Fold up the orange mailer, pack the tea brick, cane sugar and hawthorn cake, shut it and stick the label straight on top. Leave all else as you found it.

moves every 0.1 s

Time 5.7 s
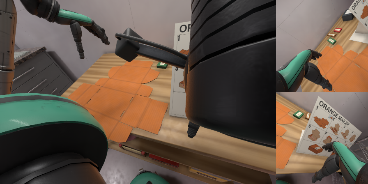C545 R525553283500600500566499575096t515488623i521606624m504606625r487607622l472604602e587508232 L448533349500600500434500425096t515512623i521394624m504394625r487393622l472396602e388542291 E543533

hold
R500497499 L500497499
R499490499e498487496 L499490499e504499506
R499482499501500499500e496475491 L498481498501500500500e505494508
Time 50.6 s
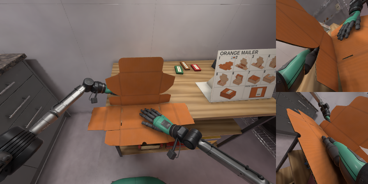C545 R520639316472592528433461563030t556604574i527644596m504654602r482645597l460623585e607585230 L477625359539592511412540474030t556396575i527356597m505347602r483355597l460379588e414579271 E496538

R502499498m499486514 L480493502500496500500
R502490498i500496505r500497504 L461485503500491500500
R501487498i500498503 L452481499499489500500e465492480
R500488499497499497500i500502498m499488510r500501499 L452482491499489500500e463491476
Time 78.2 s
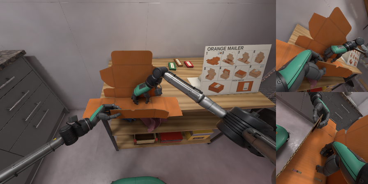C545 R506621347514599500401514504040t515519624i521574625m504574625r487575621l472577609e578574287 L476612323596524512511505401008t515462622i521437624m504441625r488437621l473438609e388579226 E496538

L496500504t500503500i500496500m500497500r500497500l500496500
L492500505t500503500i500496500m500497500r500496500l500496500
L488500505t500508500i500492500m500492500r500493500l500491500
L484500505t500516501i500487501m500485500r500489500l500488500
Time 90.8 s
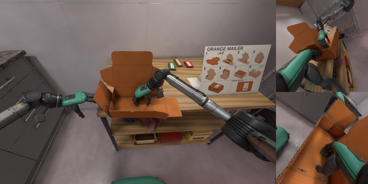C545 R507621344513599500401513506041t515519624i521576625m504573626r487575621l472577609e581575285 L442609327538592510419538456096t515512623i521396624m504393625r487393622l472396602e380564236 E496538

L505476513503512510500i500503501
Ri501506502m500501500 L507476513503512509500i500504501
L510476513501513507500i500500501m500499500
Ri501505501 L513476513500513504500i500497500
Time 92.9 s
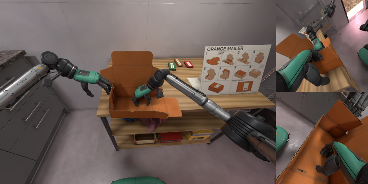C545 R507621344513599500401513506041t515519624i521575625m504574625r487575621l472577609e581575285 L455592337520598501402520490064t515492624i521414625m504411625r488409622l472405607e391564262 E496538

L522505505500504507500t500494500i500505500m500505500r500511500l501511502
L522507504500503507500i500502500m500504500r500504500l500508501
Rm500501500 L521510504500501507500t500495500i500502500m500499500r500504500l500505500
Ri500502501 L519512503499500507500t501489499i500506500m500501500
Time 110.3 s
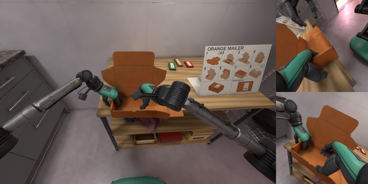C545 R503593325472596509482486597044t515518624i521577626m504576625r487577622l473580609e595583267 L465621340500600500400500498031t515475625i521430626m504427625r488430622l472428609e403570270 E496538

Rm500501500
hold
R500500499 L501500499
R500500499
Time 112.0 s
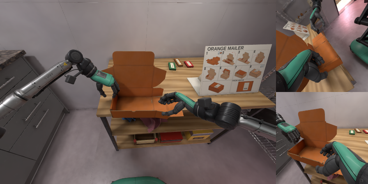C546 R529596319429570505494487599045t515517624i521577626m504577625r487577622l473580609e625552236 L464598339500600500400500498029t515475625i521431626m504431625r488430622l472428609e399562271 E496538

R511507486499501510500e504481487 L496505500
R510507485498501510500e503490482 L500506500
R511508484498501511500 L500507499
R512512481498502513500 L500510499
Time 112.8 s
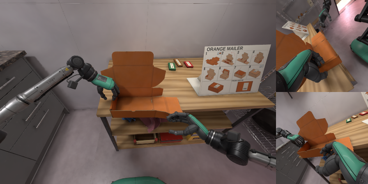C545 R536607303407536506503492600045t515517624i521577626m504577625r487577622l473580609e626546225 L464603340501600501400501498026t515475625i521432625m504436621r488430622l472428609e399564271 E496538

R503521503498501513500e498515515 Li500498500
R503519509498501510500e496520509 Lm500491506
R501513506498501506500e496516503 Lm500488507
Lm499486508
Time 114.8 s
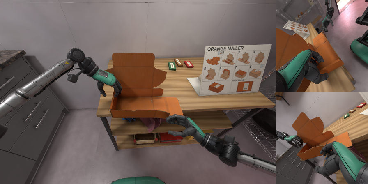C545 R537612305403524506505495600045t515517624i521577626m504577625r487577622l473580609e625553229 L468596340497600500400497496043t515481625i521426625m504419627r488425622l472424609e400562272 E496538

L535500506499495507500m501509497
L536500507500495507500
L535500506500495507500m500502499
L532501505500496507500
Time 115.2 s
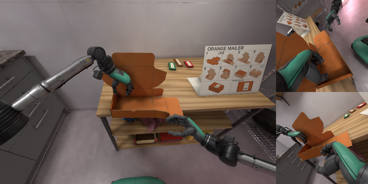C546 R537612305403524506505495600045t515517624i521577626m504577625r487577622l473580609e625553228 L482597342487599497402486489040t515481625i521426625m504426625r488425622l472424609e410560280 E496538

L518512503
L502524501501499501500
L494531499
L493531499
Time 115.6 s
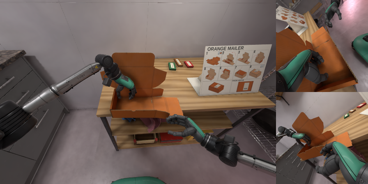C545 R537612305403524506505495600045t515517624i521577626m504577625r487577622l473580609e625553228 L484607343484599497402484488040t515481625i521426625m504426625r488425622l472424609e414563281 E496538

L494531500
L494530500
L496524500
L497517499
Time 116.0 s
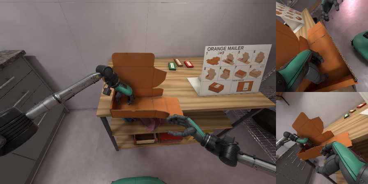C545 R537612305403524506505495600045t515517624i521577626m504577625r487577622l473580609e625553228 L482618343484599498402484488040t515481625i521426625m504426625r488425622l472424609e413567279 E496538

L499514499
L499513500
L499509500
hold
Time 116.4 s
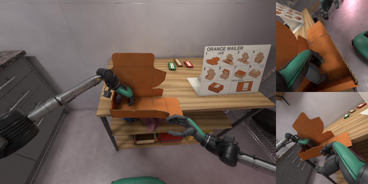C545 R537612306403524506505495600045t515517624i521577626m504577625r487577622l473580609e625553229 L482621343486599498402486488038t515481625i521429624m504427625r488425622l472424609e413568279 E496538

Li500496502m500498501
Lm500497501
R499500502 Li499495502
R497499510 L497510500i499494501m500497501
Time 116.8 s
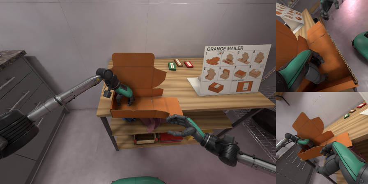C545 R537612306403524506505495600045t515517624i521577626m504577625r487577622l473580609e625554229 L482620343486599498402486488038t515481625i521429625m504426625r488425622l472424609e413568279 E496538

R496498519 L497511500i499493501
R496498524500499500500 Li500492501m500497501
R495499525 Li500491502
R493500524500500500500
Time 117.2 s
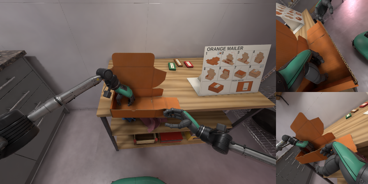C545 R534611316403524506504495600045t515517624i521577626m504577625r487577622l473580609e624558233 L482621343487599498402486488038t515481625i521429625m504427625r488425622l472424609e413568279 E496538

R492501523 Li499490502
R489502521 Li499489502m500496502
R486503519 Li499488501
R482504516
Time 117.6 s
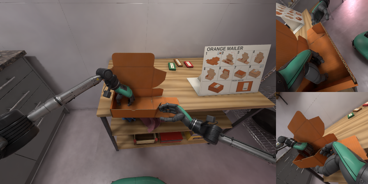C545 R529612324403523506505495600044t515517624i521575625m504577625r487577622l473580609e620565238 L482620344487599498402486488038t515481625i521429625m504426625r488425622l472424609e413568279 E496538

R480504512i500502500 L497512500i499487501m500496501
R478502508i500503500
R478501505 Li499486501
R486501503i500502500 L497511500499500503500
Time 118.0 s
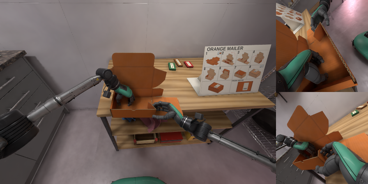C545 R521613326403523506505495600045t515517624i521578625m504577625r487577622l473580609e616572241 L482620343487599498402487488039t515481625i521428625m504425625r488425622l472424609e413568279 E496538

R495501501 Li499486501
L498512500i499486501
Ri500499500
Li499485501
Lm500498502
Ri500498500
R500502501 Li500484501
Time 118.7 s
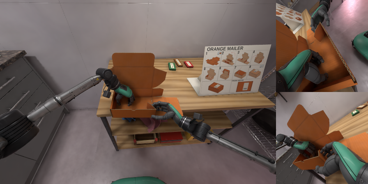C545 R520613326403524506505495600046t515517624i521578625m504577625r487577622l473580609e616573240 L482620343486599498402486488039t515481625i521427625m504425625r488425622l472424609e413568279 E496538

hold
Ri500497500 Li500483501
hold
Lm500498502
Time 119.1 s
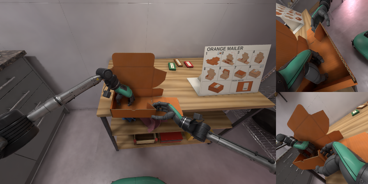C545 R520613326403524506505495600045t515517624i521577626m504577625r487577622l473580609e616573240 L482620344486599499402486488039t515481625i521427625m504425625r488425622l472424609e413568279 E496538

Ri500497500 Li499482501
R499500502t500503500i500499500m500497500r500496500l500496500
R496500503t500509500m500491500r500491500l500491500
R493501504t500512500m500488500r500488500l500488500 L498512500i500482501
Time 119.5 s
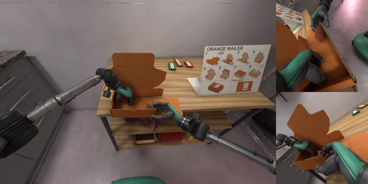C545 R519613326403524506505495600038t515522625i521577626m504572625r487572622l473574609e615573241 L482620344486599499402486488040t515481625i521427625m504425625r488425622l472424609e413568279 E496538

R491501504t500511500m500491500r500488500l500488500 Li500482501
R490500503t500508500i500499500m500501500r500498500l500493500 Li500481501
R490500501t500503498i500495499m500501499l500502500
R491500500l500504500 Lm499499501
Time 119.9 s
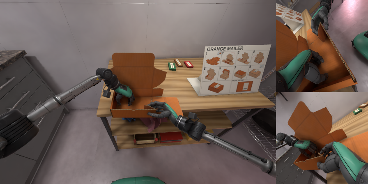C545 R515613326403524506505495600026t515531624i521574625m504569625r487567622l473567609e613576241 L482620344486599499402486488040t515481625i521426626m504425626r488425622l472424609e413568279 E496538

R492501500t501504498i500492499m500494499r500498500l500501500
R493501499t501505499m500495500l500498500 Li500481500
R495501499 Lm500500501
R497501499t500504499i500498500
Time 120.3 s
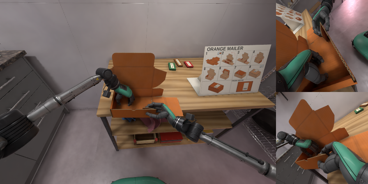C545 R513613325403524506505495600016t516535622i521567624m504565625r487564622l473566609e612578241 L482620344486599499402486488040t515481625i521426626m504425626r488425622l472424609e413568279 E496538

Rt500505499i500497500m500497500r500498500l500498500
Rt500506499
Rt500506498i500497499m500497499
Rt501508498i500496499m500496499r500498500l500498500 Lm499501500
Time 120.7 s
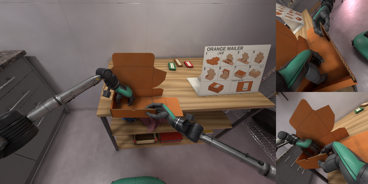C545 R512613325403524506505495600011t516538622i521564624m504562625r487563622l473565609e612578240 L482620344486599499402486488040t515481625i521426625m504425626r488425622l472424609e413568279 E496538

Rt501509497i500496499m500496499 Li500480500
Ri500496499
Rt501510497i500496499m500497499r500498500l500498500
Rt501507498i500498500r500499500l500499500
R500500502t500502500i500500501m500499500r500501500l500501500
Rt500499500i500501500m500501500 Lm501500500
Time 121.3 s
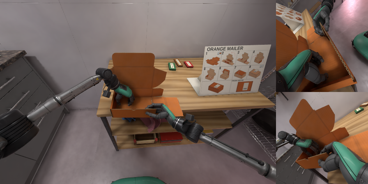C545 R512613325403524506505495600006t516540622i521562624m504560624r487560622l473562609e612578240 L482620344486599498402486488040t515481625i521425625m503426626r488425622l472424609e413568279 E496538

R502500504t500498500i500502500m500502500r500503500l500503500
R504500506t500497500i500503500m500503500r500503500l500503500
R508500506t500498500i500503500m500503500r500503500l500503500
R512501506t500492500i500508500m500508500r500508500l500508500
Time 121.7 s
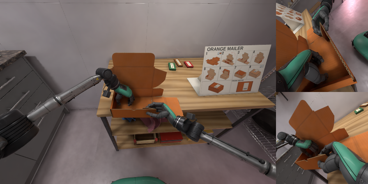C545 R514613326403524506505494600015t515534623i521565624m504563625r487564622l473566609e613577241 L482620344486599498402486488040t515481625i521425625m504426626r488425622l472424609e414568279 E496538

R516501506t500484501i500516501m500513501r500513500l500512500 Li500482500
R519501506t500481501i500518501r500510500l500512500
R521501506t500486501r500507500
R523501506t500495501i500502500
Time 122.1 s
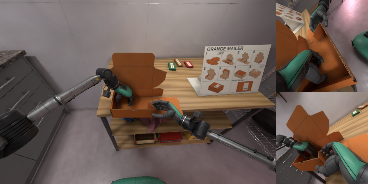C545 R522613328403524506505495600048t515516624i521583625m504576626r487576622l473579609e616572242 L482620344486599498402486488040t515481625i521425625m504426625r488425622l472424609e413568279 E496538

R524501505t500501500i500496500
R525501504i500494500
R526501503t500501500i500495500 Li500482501
R526500505 Lm499499500
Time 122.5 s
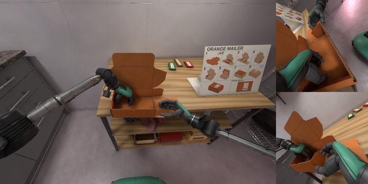C545 R533613329403524506505495600046t515517624i521578625m504576626r487577622l473580609e620565242 L482620344486599498402486488040t515481625i521425625m504426625r488425622l472424609e413568279 E496538

R529498517
R530497531
R523497543m500501500
R514499549
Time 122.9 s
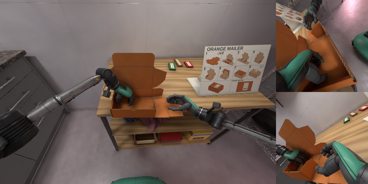C545 R544611340403524506505495600045t515517624i521577625m504576626r487577622l473580609e620562248 L482620344486599498402486488040t515481625i521425625m503426625r488425622l472424609e413568279 E496538

R508500552 Lm501500500
R505500552
R502500549500501500500
R500501546 Li500482501
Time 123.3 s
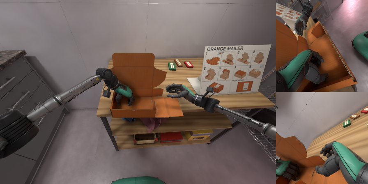C545 R546611362403523505504495600046t515517624i521577625m504577626r487577622l473580609e612567263 L482620344486599498402486488040t515481625i521425625m504426625r488425622l472424609e413568279 E496538

R496501543
R490501539 Li500483502
R477502527
R469502515
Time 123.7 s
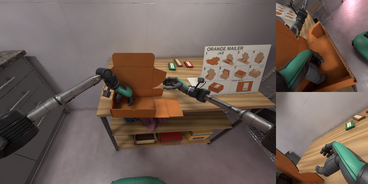C545 R541611377403523506504495600046t515517624i521577625m504577626r487577622l473580609e601569275 L482620344487599498402486488040t515481625i521426626m504426625r488425622l472424609e413568279 E496538

R479502506 Li500482500
R493501503
hold
hold
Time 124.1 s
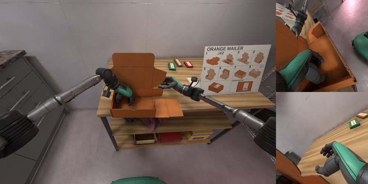C545 R536611378403523506505495600046t515517624i521577625m504577626r487577622l473580609e599570277 L482620344487599498402486488040t515481625i521426626m504426625r488425622l472424609e413568279 E496538

R500501501 Li500482500
hold
R499501495
R497501485 Li500482500
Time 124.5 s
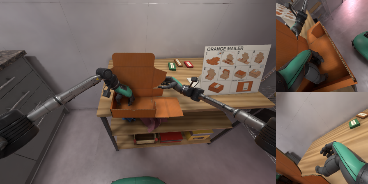C545 R535611377403523506505495600046t515517624i521577625m504577626r487577622l473580609e600570276 L482620344487599498402486488040t515481625i521426625m504426625r488425622l472424609e414568279 E496538

R496501479
R494502477
R491503478
R488505480
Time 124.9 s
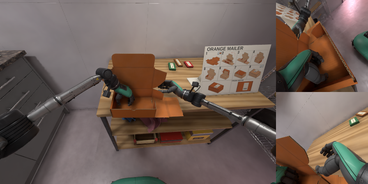C545 R533611367403524507505495600044t515518624i521577625m504577626r487577622l473580609e606571268 L482620344486599498402486488040t515481625i521426625m504426625r488425622l472424609e413568279 E496538

R485505484
R480505487t499497500 Lm499500500
R477504491
R475503495t499496500
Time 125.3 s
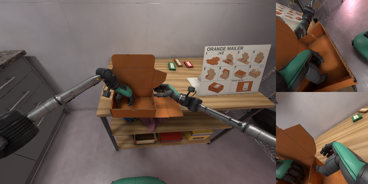C545 R525612361403524506505495600044t515518624i521577625m504577626r487577622l473580609e606573265 L482620344486599498402486488040t515481625i521426625m504426625r488425622l472424609e413568279 E496538

R480501499t500496500
Rt500498501
Li499482501
hold
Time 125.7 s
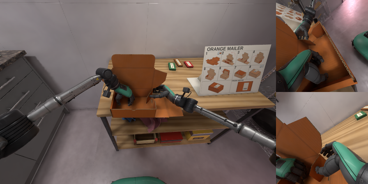C545 R520612360403523506505494600047t514515625i521577625m504577626r487577622l473580609e604575266 L482620344486599498402486488040t515481625i521426625m503426625r488425622l472424609e413568279 E496538

Rm500499500r500499500 Lm501500500
R497502500i500494501m500493500r500493500l499494500
R494502498t501501499i500489500m500488499r500488500l499489500 Li500482501
R491502498i500488500m500487500r500487500l500489500
R490502500i500487500m500488500r500489500l500488500
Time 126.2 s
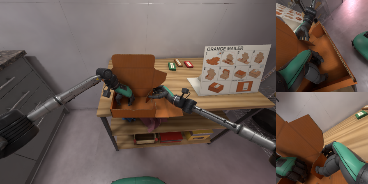C545 R519613359403523506505494600039t514516624i521570626m504569625r487569622l472572609e604576265 L482620344486599498402486488040t515481625i521426625m504426625r488425622l472424609e413568279 E496538

R490502501t501508499i500498499m500502499r500498500l500497500
R490501502t501509499l500499500
R489501502t501514499i500498498m500500499r501497499l500498500
R491501504i500495499r501497499l500496500
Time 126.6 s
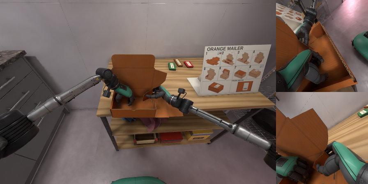C545 R514613359403523506505494600027t515524623i521565625m504567624r487564622l472566609e602577266 L482620344486599498402486488040t515481625i521426625m504426625r488425622l472424609e413568279 E496538

R494502505t500505500i500497500r500498499
R496501504t500503500i500497500m500497500r500498499l500497500
R498501503t500504500i500496500m500497500l500497500
Rt501506499r500500501 Li500482501
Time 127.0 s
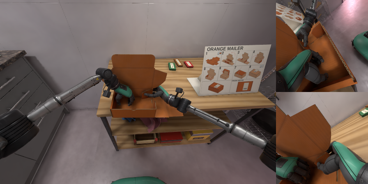C545 R512613360403523506505494600016t515530623i521560624m504562625r488561621l472561609e601577267 L482620344486599498402486488040t515481625i521426625m504426625r488425622l472424609e413568279 E496538

Rt501507498i500495499m500496499l500497500
Rt501508498i499494498m500496499r500499500l500497500
Rt500508498i499493498m500496499r500498499l500497500
Ri499492498
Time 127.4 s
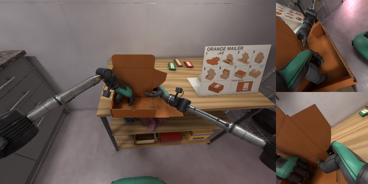C545 R512613360403523506505494600008t516536622i521558624m504559624r488560622l472558609e601577267 L482620344486599498402486488040t515481625i521426626m504426625r488425622l472424609e413568279 E496538

Rt500506499i500492498m500497500l501498499
R499502502t500503499i500496499m500499500l500499500
R498503503t501500500i500501500m500501500r500501500l500501500
R499503501t500499500i500502500m500502500r500502500l500502500
R501503499t500498500i500503500m500503500r500503500l500503500
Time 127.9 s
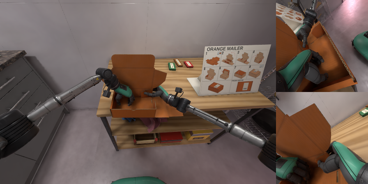C545 R512613361403523506505494600008t516536622i521558625m504559624r488560621l472558609e600578268 L482620344486599498402486488040t515481625i521426626m504426625r488425622l472424609e413568279 E496538

R505502499t500497500i500503500m500503500r500503500l500503500
R510502498t500496500i500503500m500504500r500504500l500503500
R514502498t499488501i500512500m500511500r500511501l500512500
R517501498t499479501i500520500m500519500r500512501l501521499
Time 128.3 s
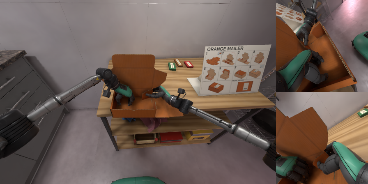C545 R514613359403523506505494600017t516531623i521563625m504563625r488564621l472562610e603577266 L482620344487599498402486488040t515481625i521426626m504426625r488425622l472424609e414568279 E496538

R520501498t499471500i500524499m501522500r500516501l499525499
R522501497t500472500i500520500m500519501r500519500l501519499
R523502498i500516500m500517500r500520500l500514498e509495492
R524502500t500487500i500514501m500516500r500520500l501511496e508495493
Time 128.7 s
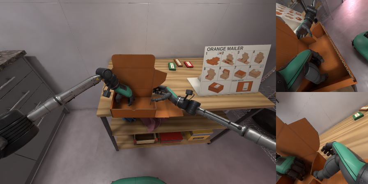C545 R524613357403524506505494600077t515498624i521591625m504589625r487588622l473591608e607574263 L482620344487599498402486488040t515481625i521426626m504426625r488425622l472424609e413568279 E496538

R525501501t500490499i500512500m500517500r500516500l500512495e508494495
R526502501l499510495e508493495
R520498489502501496500i500505499r500507499e514491485
R511492469506502490500i500503499
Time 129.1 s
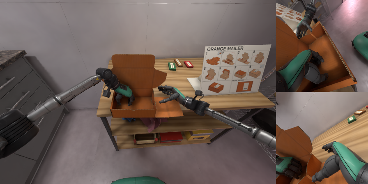C545 R535613355404526507506493600096t515489623i521604625m504606626r487604622l472603603e611571258 L482620343487599498402486488040t515481625i521426626m504426625r488425622l472424609e413568279 E496538

R505492456509503487500 Li500481500
R503494455509503487500
R502498457509503487500e512493457
R501502458509503487500e506498455
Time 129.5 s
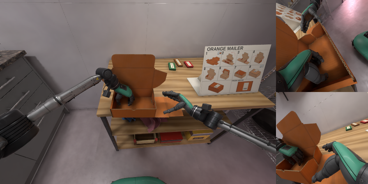C545 R537610337411543517508478597096t515488623i521606624m504606626r487606621l472605602e620567240 L482620344486599498402486488040t515481625i521425625m504426625r488425622l472424609e413568279 E496538

R500506457509502487500
R501512456509502487500
R503517456510503486500
R503524458510504485500
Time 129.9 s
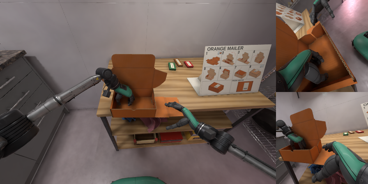C545 R538615317422557527505463593096t515488623i521606624m504606626r487606621l472605602e617570216 L482620344486599498402486488040t515481625i521425625m504426625r488425622l472424609e413568279 E496538

R502530463510504485500
R502538471510504485500
R501544480510504485500
R501547495510504485500
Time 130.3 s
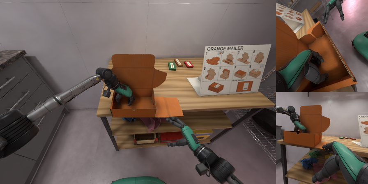C545 R539630304438567541501448586096t515488623i521606624m504606626r487606621l472605602e602577196 L482620344486599498402486488040t515481625i521425625m504426625r488425622l472424609e413568279 E496538

R500544507509503486500
R499528508506502492500
hold
Li500482501
